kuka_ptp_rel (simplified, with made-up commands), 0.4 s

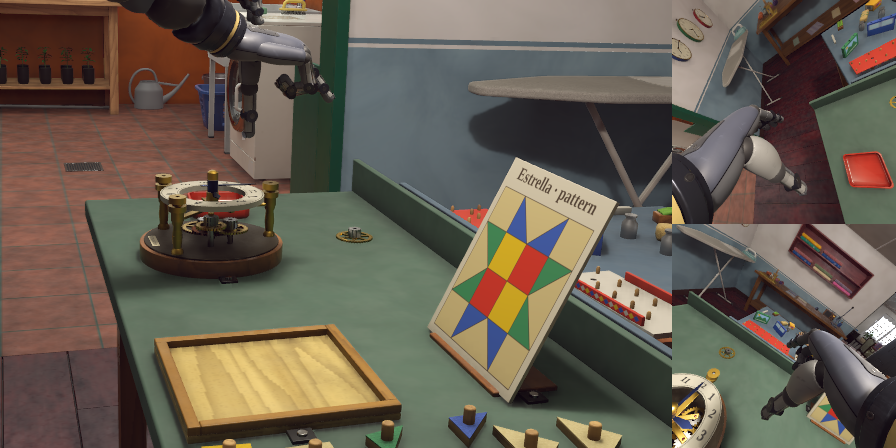R joints 16 105 -32 122 37 -26 77, 508 -428 1025, 37 7 -93, 93 -13 36, 72, tips 15 -12 123, 15 105 124, 6 44 75, -10 40 66, -21 39 60. L joints 84 6 -61 78 43 -98 57, 630 -25 1109, 0 0 -100, -100 0 0, 96, tips 15 12 123, 21 -106 124, 4 -106 125, -13 -107 122, -28 -104 102. Torso joints 694. Base. Camera -137 -1465 1230, 55 79 -28, 83 -56 5

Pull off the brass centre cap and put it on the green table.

R: PTP_REL {A1 8.21, A2 -11.69, A3 0.62, A4 -2.27, A5 20.99, A6 -13.70, A7 -31.94}
R: GRIP(71.6)
L: PTP_REL {A1 -0.16, A2 0.03, A3 -0.09, A4 0.06, A5 -0.09, A6 0.11, A7 0.06}
SET_torso({t1 1.6})
